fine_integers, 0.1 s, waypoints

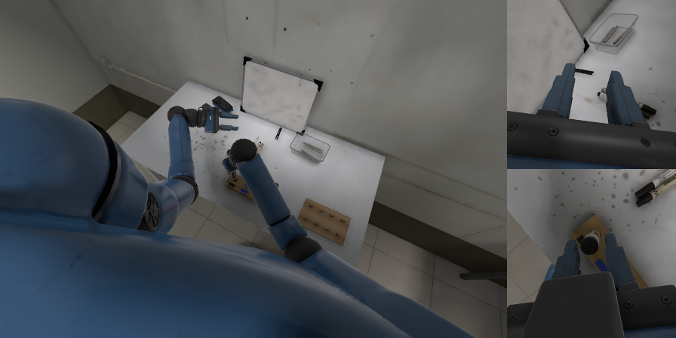R 426 258 908, 20 33 -92, 85 -53 0, 33. L 595 330 953, 52 -79 -33, -82 -36 -44, 39. Base. Camera 90 26 1603, 45 19 -87, 40 -92 0
42591,25769,90786,-25398,-14087,-5023,3264,59475,33025,95287,17384,-15784,16143,3864,0,0,0

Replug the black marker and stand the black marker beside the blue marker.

42659,25780,90850,-25475,-14138,-4913,3377,59477,33033,95283,17346,-15923,16201,3864,-11,14,2
